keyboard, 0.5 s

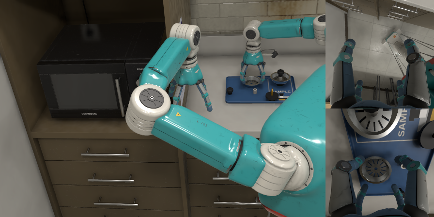R 288 1026 1664, 1 100 -1, -82 0 -57, 88, tips 0 -51 123, 50 0 123, 0 50 123, -50 0 123. L 9 769 1139, 0 100 0, 65 0 76, 126, tips 0 73 123, 73 0 123, 0 -73 123, -73 0 123. Base. Camera 1073, -5 57 82, 100 9 0

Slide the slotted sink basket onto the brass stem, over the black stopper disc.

R> a3 f3 w7 z5
